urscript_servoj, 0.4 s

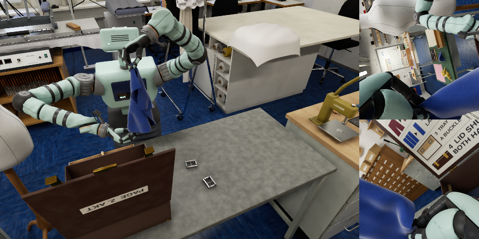R joints 97 72 -92 121 140 9 62, 490 -18 306, -11 99 4, 91 12 -41, 0, tips 11 37 104, 18 40 105, 3 41 106. L joints 127 50 -56 69 138 -80 -42, 531 8 612, 75 -25 -61, 30 95 -1, 0, tips 13 -38 103, 18 -43 106, 4 -38 103. Torso joints 224. Base. Camera 1261 -24 935, -77 20 -61, 27 96 -2
servoj([1.6875, 1.2527, -1.5970, 2.1168, 2.4387, 0.1588, 1.0844]) # right
rq_move(255) # right
set_thumb([0.011, 0.037, 0.104]) # right
set_index([0.018, 0.040, 0.105]) # right
set_middle([0.003, 0.041, 0.106]) # right
servoj([2.2129, 0.8782, -0.9801, 1.1993, 2.4011, -1.3959, -0.7290]) # left
rq_move(255) # left
set_thumb([0.013, -0.038, 0.103]) # left
set_index([0.018, -0.043, 0.106]) # left
set_middle([0.004, -0.038, 0.103]) # left
set_torso([0.224])
set_base([0.000, 0.000, 0.0000])

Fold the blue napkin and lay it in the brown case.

servoj([1.7094, 1.2651, -1.6137, 2.1161, 2.4458, 0.1426, 1.0845]) # right
set_thumb([0.018, 0.074, 0.081]) # right
set_index([0.014, 0.015, 0.089]) # right
set_middle([0.005, 0.026, 0.097]) # right
servoj([2.2130, 0.8851, -0.9840, 1.2053, 2.4039, -1.4004, -0.7157]) # left
set_thumb([0.018, -0.071, 0.082]) # left
set_index([0.015, -0.017, 0.090]) # left
set_middle([0.004, -0.030, 0.098]) # left
set_base([0.000, 0.000, -0.0001])
